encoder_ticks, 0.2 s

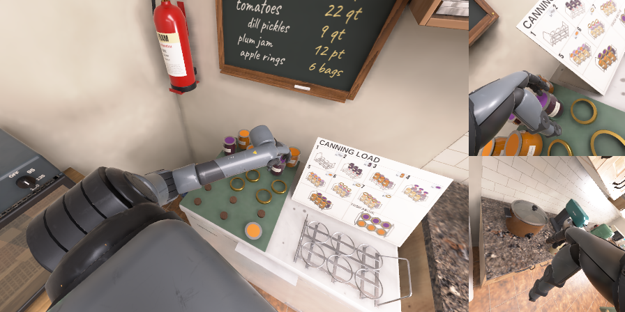R joints 75 134 -76 115 -90 57 -140, 430 -500 442, 2 -1 -100, 82 -57 2, 96, tips 17 -13 122, 29 106 123, 6 107 125, -18 107 121. L joints 16 37 -27 100 28 -59 18, 605 223 138, 2 1 -100, -96 28 -1, 77, tips 16 0 123, 28 -94 125, 6 -93 124, -13 -40 67. Torso joints 838. Base. Camera 110 51 740, 51 43 -75, 65 -76 0
2902,3575,1182,3355,1022,2697,459,96,17,-13,122,29,106,123,6,107,125,-18,107,121,2225,2468,1741,3185,2371,1374,2256,77,16,0,123,28,-94,125,6,-93,124,-13,-40,67,838,0,0,2048

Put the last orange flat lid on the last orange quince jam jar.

2902,3574,1183,3354,1022,2698,459,96,17,-13,122,29,106,124,6,107,125,-18,107,121,2132,2497,1727,3293,2344,1384,2269,78,17,0,123,28,-94,125,6,-94,124,-13,-40,67,837,0,0,2048
